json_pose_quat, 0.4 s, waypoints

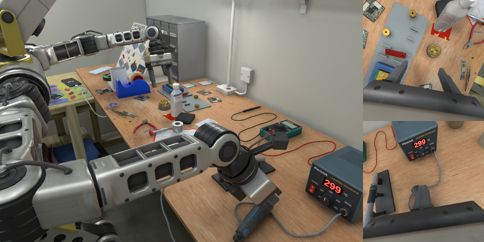R 455 -562 69, 63 -11 -77, -17 -99 0, 0. L 551 158 88, 0 -31 -95, -98 -19 7, 78. Base. Camera 101 -834 460, 43 78 -46, 87 -49 -2
{"right": {"position": [0.455, -0.562, 0.069], "rotation": [0.028, 0.937, -0.080, 0.340], "gripper": 0.000}, "left": {"position": [0.551, 0.158, 0.088], "rotation": [0.121, 0.766, -0.623, 0.096], "gripper": 0.078}, "base": [0.000, 0.000, 0.000]}

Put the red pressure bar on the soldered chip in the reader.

{"right": {"rotation": [0.028, 0.937, -0.080, 0.339]}, "left": {"position": [0.552, 0.158, 0.088], "rotation": [0.122, 0.766, -0.623, 0.096]}, "base": [0.084, 0.000, 0.000]}
